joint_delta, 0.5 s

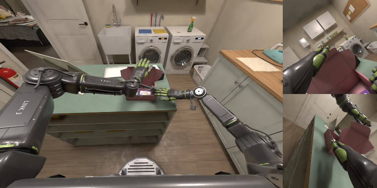R joints 31 45 -36 86 101 -55 -63, 504 -182 863, 15 33 -93, 34 87 36, 30, tips 55 104 75, 27 144 96, 4 153 102, -17 145 97, -40 123 85. L joints 89 21 -108 102 1 -63 104, 596 -28 1021, 62 -18 -77, -74 21 -64, 30, tips 56 -104 75, 27 -143 97, 4 -154 102, -18 -145 97, -39 -120 89. Torso joints 446. Base. Head -1 49. Camera 98 -2 1412, 66 -1 -75, -1 -100 0

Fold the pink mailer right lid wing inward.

R527533491525480459563491t500500500i500488511m498493507r503486512l501500500 L510510490450540585457501t499500500i500499499m500500500r500500500l499497496 B500500500
